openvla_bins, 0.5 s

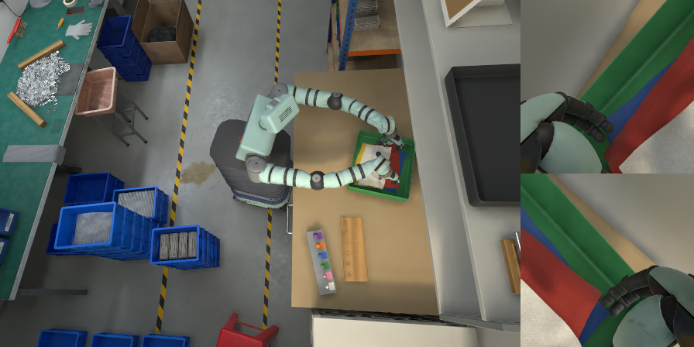R 636 32 1537, 0 33 94, 96 26 -9, 50, tips 13 8 105, 18 70 105, 4 71 105. L 683 -137 1595, 1 33 95, -96 -26 9, 51, tips 13 -8 105, 18 -71 105, 3 -71 105. Base. Camera 1592, -13 -36 -92

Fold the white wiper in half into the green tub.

90 114 101 125 139 124 208 128 122 128 128 135 128 128 134 128 96 102 105 124 138 124 211 128 134 128 128 122 128 128 123 128 128 128 128
